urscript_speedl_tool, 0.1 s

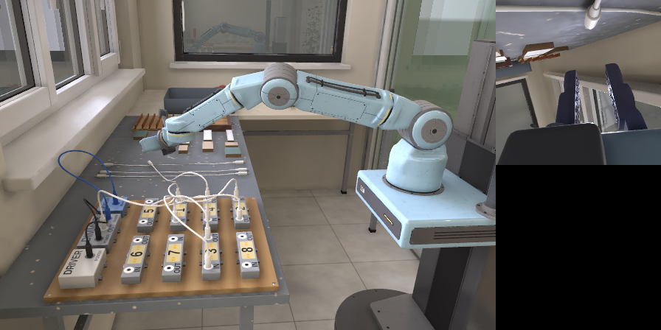R -297 435 1232, -55 53 64, -75 1 -66, 26. Camera 500, 1 37 93, 100 -2 0

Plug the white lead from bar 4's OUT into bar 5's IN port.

speedl(in_tool([0.046, -0.002, 0.029, 0.00, 0.00, 0.00]), a=5)
rq_move(162)
